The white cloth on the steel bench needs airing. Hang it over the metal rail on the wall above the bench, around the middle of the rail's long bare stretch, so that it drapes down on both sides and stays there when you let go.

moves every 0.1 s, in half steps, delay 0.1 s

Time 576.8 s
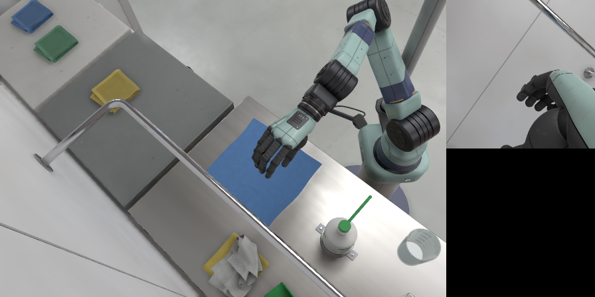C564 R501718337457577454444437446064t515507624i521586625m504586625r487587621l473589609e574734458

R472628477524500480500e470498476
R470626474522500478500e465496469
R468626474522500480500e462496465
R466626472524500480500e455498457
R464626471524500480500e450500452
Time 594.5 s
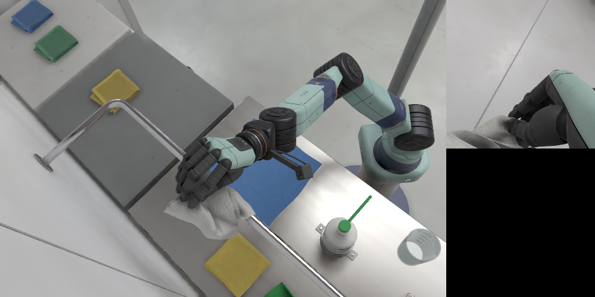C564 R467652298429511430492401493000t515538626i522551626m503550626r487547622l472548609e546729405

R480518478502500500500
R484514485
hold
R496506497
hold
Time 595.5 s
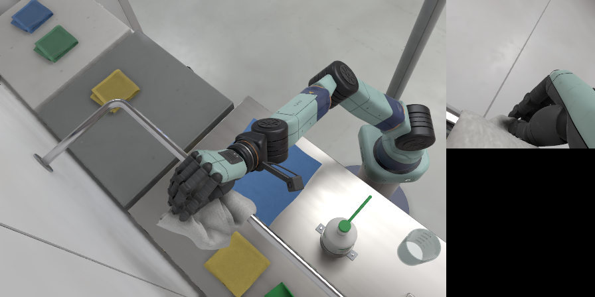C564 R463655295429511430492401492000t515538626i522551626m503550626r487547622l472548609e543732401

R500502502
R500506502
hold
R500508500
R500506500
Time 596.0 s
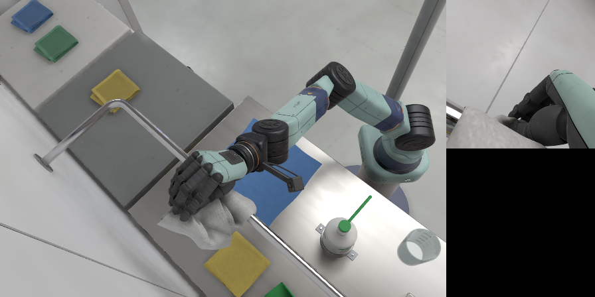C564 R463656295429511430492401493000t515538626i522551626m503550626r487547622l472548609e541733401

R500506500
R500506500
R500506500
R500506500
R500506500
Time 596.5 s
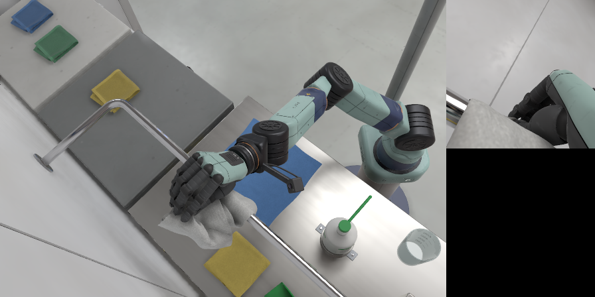C564 R463657295429511430492401493000t515538626i522551626m503550626r487547622l472548609e540735402

R500506502
R500508500
R500500500
hold
hold
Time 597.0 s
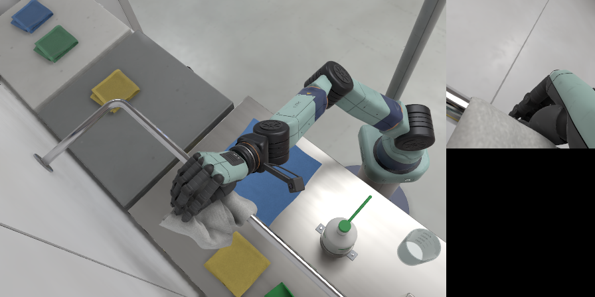C564 R463658295429512430491401492000t515538626i522551626m503550626r487547622l472548609e540735403

hold
hold
hold
hold
hold
R500504500
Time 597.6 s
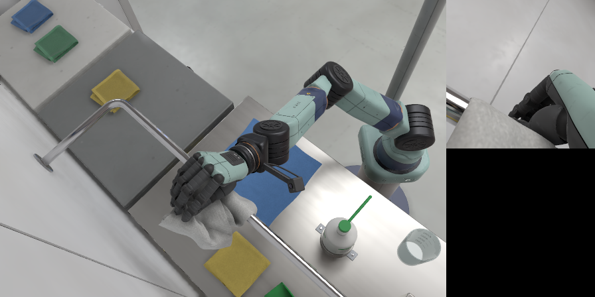C564 R463658295429511430492401493000t515538626i522551626m503550626r487547622l472548609e540735403

R504506503
R507506507
R510504512
R512502514
R515502517
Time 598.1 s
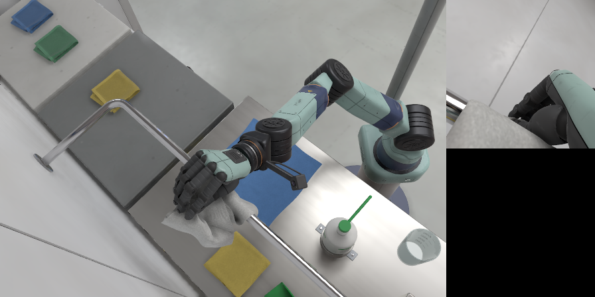C564 R465658297429512430491401492000t515538626i522551626m503550626r487547622l472548609e540734405

R515504517
R515506517
R515510517
R513512517
R514514515
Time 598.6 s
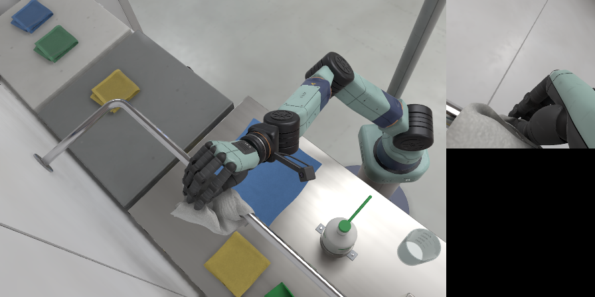C564 R469658300429512430491401492000t515539626i522552626m503550626r487547622l472548609e541734410

R512514514
R512512514
R510512514
R510512512
R508512510
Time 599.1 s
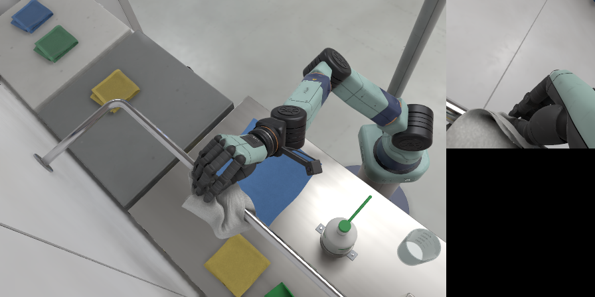C564 R472659304429511430492401492000t515539626i522552626m503550626r487547622l472548609e540736415

hold
hold
R496508499
hold
hold
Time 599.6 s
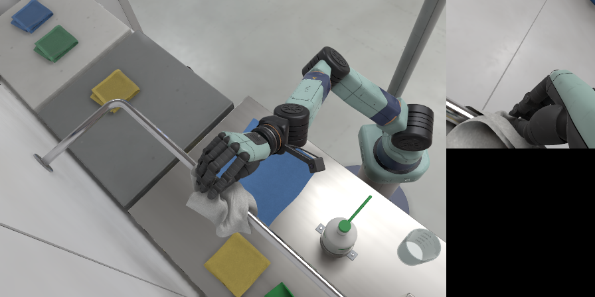C564 R474660305429511430492401493000t515540625i522552626m503550626r487547622l472548609e540738417

hold
hold
hold
hold
hold
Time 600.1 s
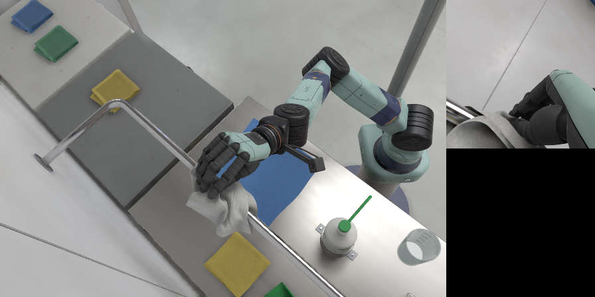C564 R474660305429511430492401493000t515540625i522552626m503550626r487547622l472548609e540738417

hold
hold
hold
Rt501515495i498491497m501496498r500503500l499503500
R496504497t500502498i499502500m500506499r500508500l498510501
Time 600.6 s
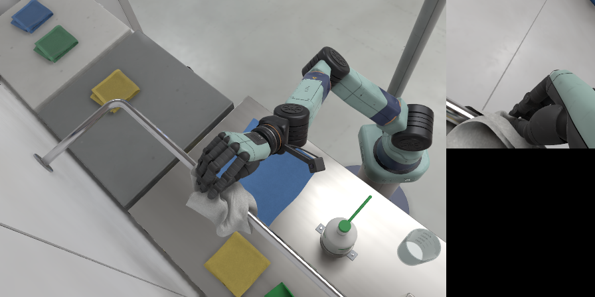C564 R474660305429511430492401493000t515540625i522552626m503550626r487547622l472549609e540738417

R494502497t500489499i499513499m500516499r499518500l499522501
R494500499t500484499i499515500m501514499r500519500l500518500
R494500499t500479500i499517498m501515499r501513500l501511499
R494500499t499476501i500510498m501507499r501508500l502505499
R494500497t499474502i500503499m500503500
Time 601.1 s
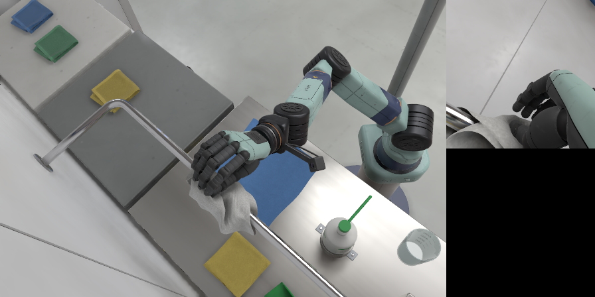C564 R474659305429511430492401493014t516539621i521569626m504568625r487567622l472569609e540737417

R492502497t499473502i500499500r500502500
R493502495t499472503l500501500
R493504495t499472502
R491506494t499472502
R491506494t500473502
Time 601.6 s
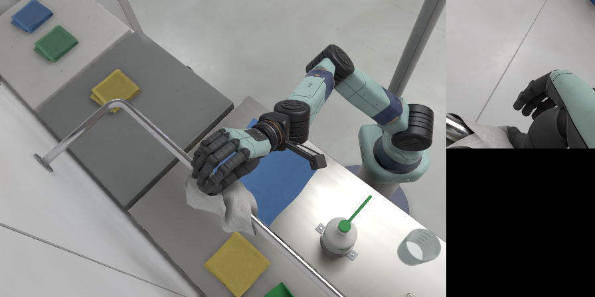C564 R474656305429511430492401493024t515530622i521570625m504569625r488570622l473572609e542735416

Rt500472502
Rt500473501
Rt500474500
hold
hold
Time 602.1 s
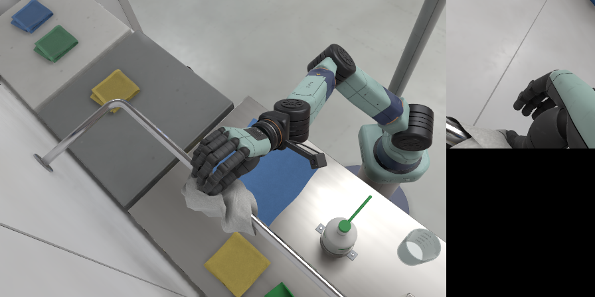C564 R474656305429511430492401492029t515525624i521570625m504569625r488570622l473572609e543734416

Rt499474501
hold
hold
hold
hold
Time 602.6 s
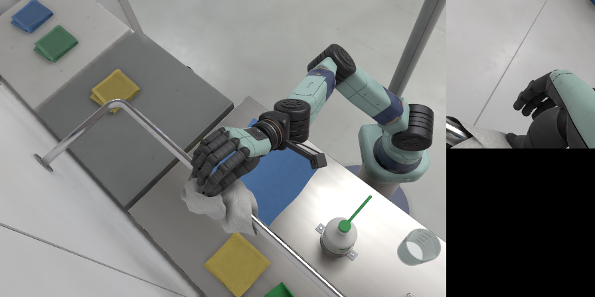C564 R474656305429511430492401492032t514523625i521570625m504569625r488570622l473572609e543733416

Rt501477499
hold
Rt501478499
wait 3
R487512492
R484510487t501477499
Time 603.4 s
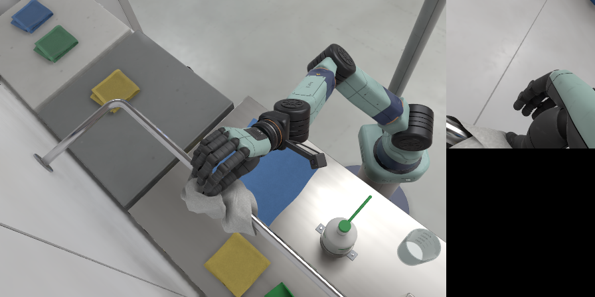C564 R474656305429511430492401492030t515524625i521570625m504569625r488570622l473572609e543734416

R479510482t501478499
R476510477
R470510474
R470510474
R470512474
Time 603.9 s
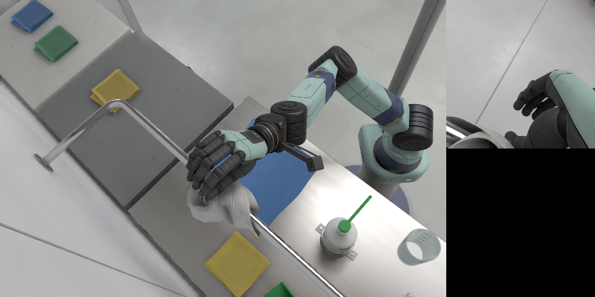C564 R472655303429512430491401492031t516524624i521570625m504569625r488570622l473572609e543732413

R472510477t499479500e479516470
R470512474t499481500e479518468
R468510474
R468512472t500486499
R470512472t500488499
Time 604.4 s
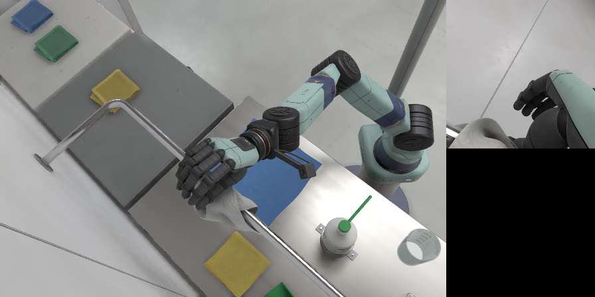C564 R468654300429513430490401492037t515517625i521570625m504569625r488570622l473572609e545730408

R470514472t500491499
R472516473t500493499
R476514475t500494499
R483512481t500495499
Rt500496499
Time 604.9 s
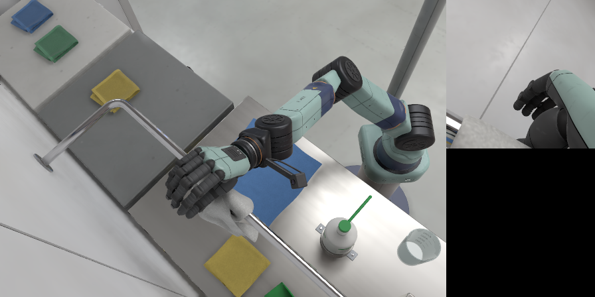C564 R464656296429513431490401491037t515517625i521570625m504569625r488570622l473572609e544730402

Rt500498499
Rt500499499
Rt500499499
Rt499499500
Rt499499500
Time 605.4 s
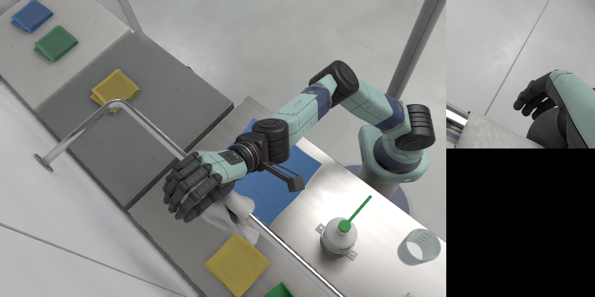C564 R463656295429513430490401492034t515521624i521570625m504569625r488570622l473572609e543732401

hold
Rt500499500
hold
Rt500499500
Rt500499501
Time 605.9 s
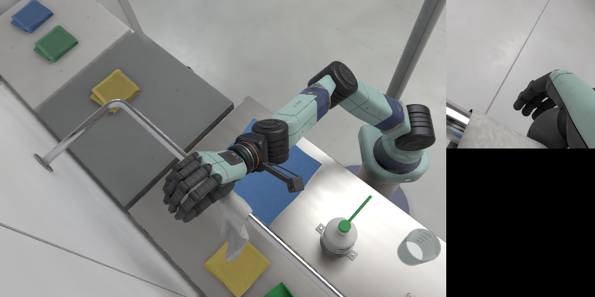C564 R463656295429512430491401492032t515523624i521570625m504569625r488570622l473572609e542732401

hold
Rt500499501
hold
Rt500501500
hold
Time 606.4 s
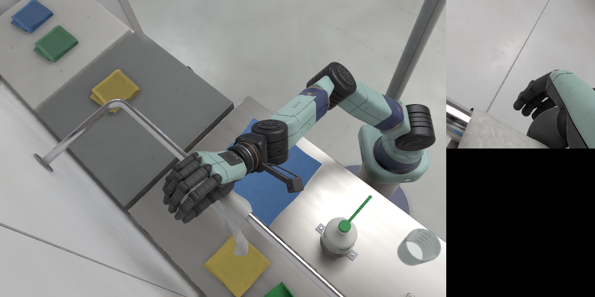C564 R463656295429511430492401492032t515523625i521570625m504569625r488570622l473572609e541733401

hold
hold
Rt500500499
hold
Rt500500499
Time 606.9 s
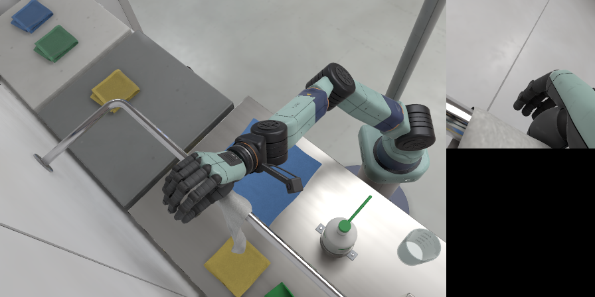C564 R463656295429511430492401493030t515524625i521570625m504569625r488570622l473572609e541734401

hold
hold
R504498503t499499500
R507498507
R512498512t499498501
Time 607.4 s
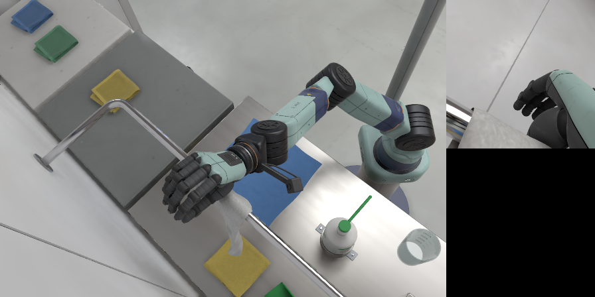C564 R463656295429511430492401493029t515525624i521570625m504569625r488570622l473572609e541733401

R515498517
R517500519
R519502522t500496500
R520504522
R520506522t500492500
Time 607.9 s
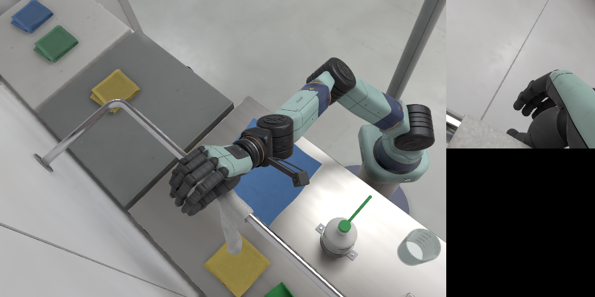C564 R466655298429511430492401493025t515529624i521570625m504569625r488570622l473572609e542733405

R519508522
R517508521t500491500
R517506519t500491500
R517508521
R517508519t500490501
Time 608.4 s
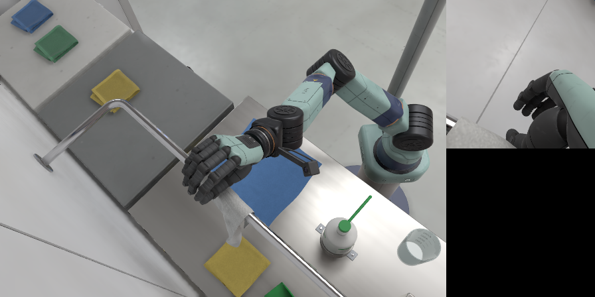C564 R471656302429511430492401492027t515527624i521570625m504569625r488570622l473572609e542734412

R515508519t500489501
R515510517t500488502e499508526
R515510517
R512510514t500488501
R508510510
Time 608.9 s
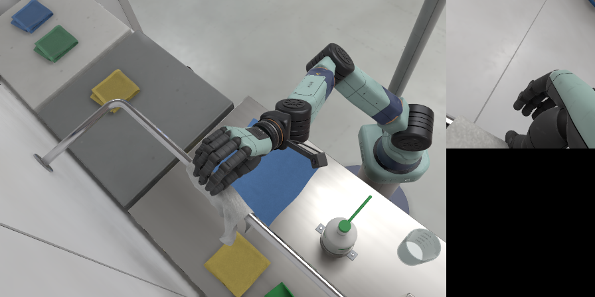C564 R475657307429511430492401493029t515525624i521570625m504569625r488570622l473572609e543735418

Rt500490501
R502506502
hold
hold
Rt500489501
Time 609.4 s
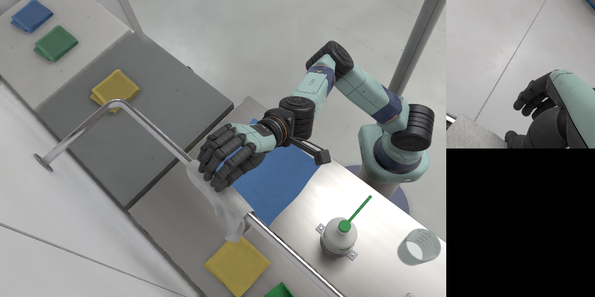C564 R477658308429510430492401493029t515525624i521570625m504569625r488570622l473572609e543735420

Rt500488501
hold
hold
Rt499488501
hold
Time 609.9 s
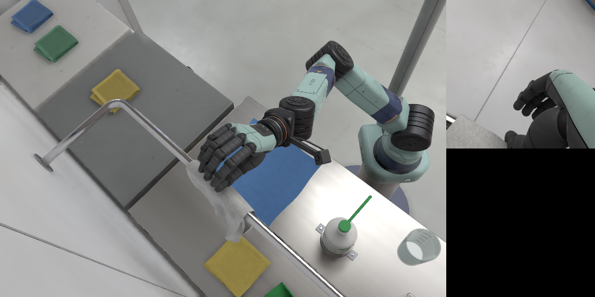C564 R477658308429510430492401493029t515525624i521570625m504569625r488570622l473572609e543735420

hold
Rt499487501
hold
hold
R498502500
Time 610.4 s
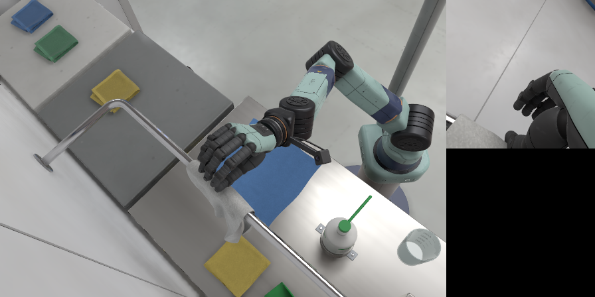C564 R477658308429510430492401493029t515525624i521570625m504569625r488570622l473572609e543735420

R498498500
R498494500t499487501
R500488502
R505480505
R512470512t499493500
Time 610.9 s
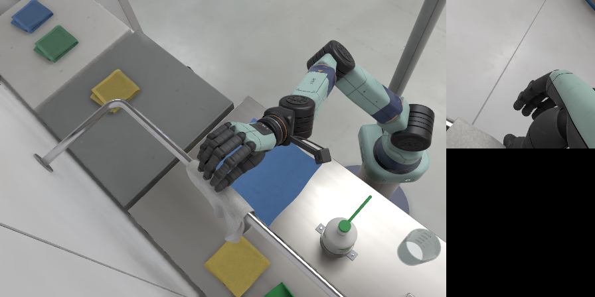C564 R477656308429510430492401493034t515520625i521570625m504569625r488570622l473572609e544734420

R529466530t499498500
R546468549t500502499i500505500m500506500r500505500l500506500
R564478564502500498500t501505499e571466569
R574488574505500497500t501501499i500508500m500508500r500508500l500508500e593462582
R579496579510500492500t501497500i500507500m500507500r500508500l500507500e621454584
